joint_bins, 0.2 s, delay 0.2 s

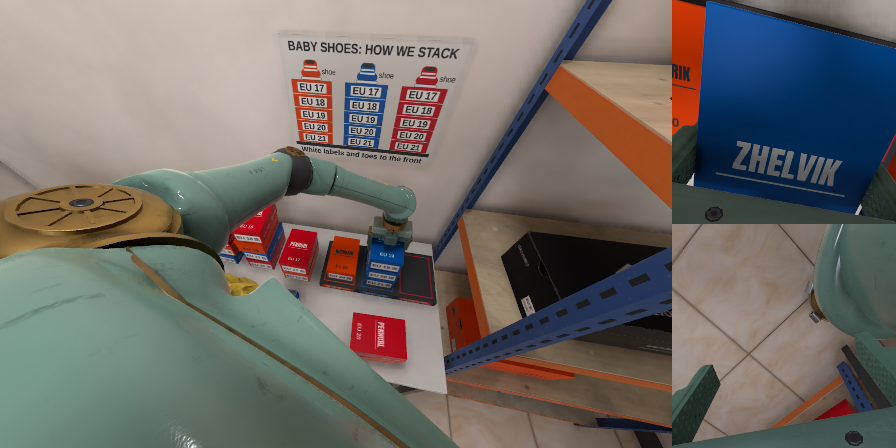R joints -11 19 -45 36 22 -15 35, 26 -310 561, 0 0 -100, 1 100 0, 110. L joints 68 27 -98 67 97 -76 -83, 501 194 894, 0 0 -100, 50 -87 0, 98. Torso joints 473. Base. Head 41 50. Camera 87 50 1506, 48 42 -77, 65 -76 0

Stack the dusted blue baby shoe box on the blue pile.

128 128 128 128 128 128 128 255 128 128 128 128 128 128 128 254 128 128 128 128 128 128
